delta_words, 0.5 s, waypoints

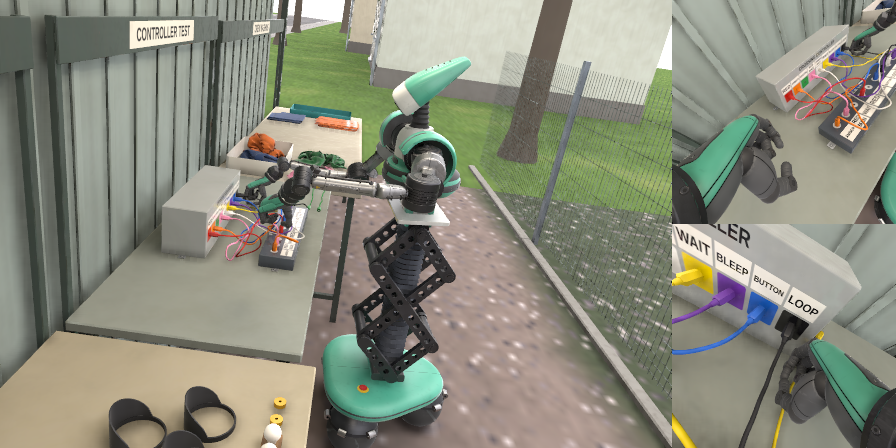R -247 804 2145, -1 98 -20, -100 0 5, 0, tips 17 40 106, 20 51 108, 6 44 68, -10 41 61, -22 40 55. L -93 605 1479, 14 95 26, 89 -1 -45, 12, tips 17 -28 106, 17 -66 108, 7 -44 74, -9 -40 66, -21 -39 60. Base. Camera 1646, 5 36 93, 99 -13 0

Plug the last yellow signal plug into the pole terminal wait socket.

R left 1 down 12 away 1 open 1t500502499i500497499m500500500r500500500l500499501 L right 0t500500500i501500500m500500500r500500500l500500500 B500500500
